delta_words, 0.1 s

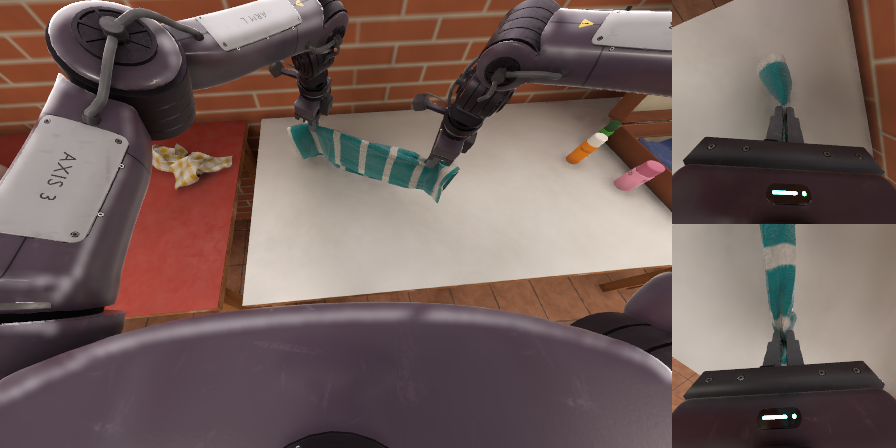R 241 417 411, 0 98 22, 40 -20 89, 7. L -63 418 548, -9 96 26, 41 -21 89, 4. Base. Camera 586, 0 88 48, 100 0 0

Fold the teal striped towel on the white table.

R right 2 down 1 away 1 tipaway 0 close 1 L right 0 tipaway 0 close 3
